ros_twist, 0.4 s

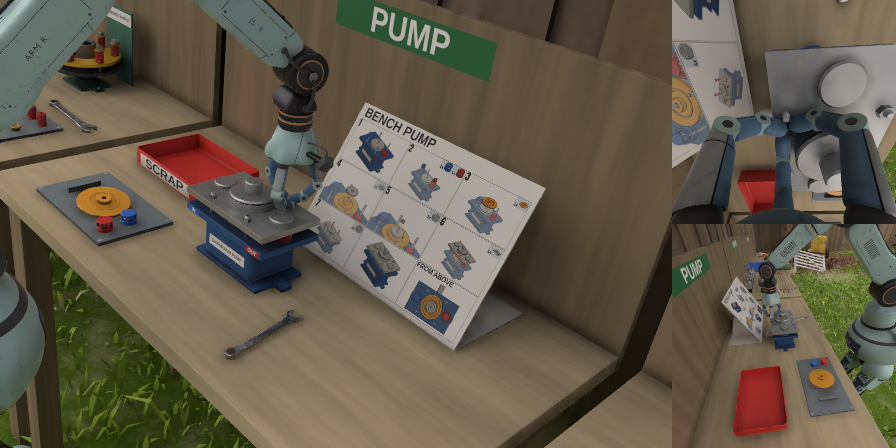R 503 -118 126, 1 0 -100, -84 54 -1, 8, tips 0 -6 131, 14 7 132, -13 6 132. Base. Camera -324 -1022 758, 64 60 -48, 73 -68 12

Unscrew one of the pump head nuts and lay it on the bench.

twist: {linear: {x: 0.000, y: 0.000, z: -0.002}, angular: {x: 0.00, y: 0.00, z: 0.00}}
gripper: {position: 0.029}
thumb: {thumb_x: 0.000, thumb_y: -0.033, thumb_z: 0.003}
index: {index_x: 0.025, index_y: 0.014, index_z: 0.002}
middle: {middle_x: -0.021, middle_y: 0.018, middle_z: 0.002}
cmd_vel: {linear: {x: 0.000, y: 0.000}, angular: {z: 0.000}}
